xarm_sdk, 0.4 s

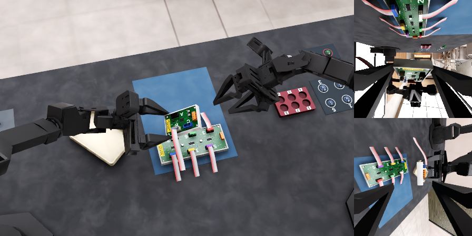R 315 -59 194, -6 76 -65, -3 65 76, 66. L 306 76 131, 0 -95 -31, 100 -1 3, 59. Camera -101 137 959, 45 -9 -89, -12 -99 4
right.set_servo_cartesian([315.0, -59.4, 193.6, 130.6, -1.1, -176.1])
right.set_gripper_position(844)
left.set_servo_cartesian([306.1, 75.7, 130.8, 173.7, 71.7, 83.3])
left.set_gripper_position(766)

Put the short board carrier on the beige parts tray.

right.set_servo_cartesian([317.4, -155.6, 225.9, 130.7, -1.0, -176.1])
right.set_gripper_position(841)
left.set_servo_cartesian([329.2, 146.3, 125.4, 161.2, 63.9, 56.1])
left.set_gripper_position(712)
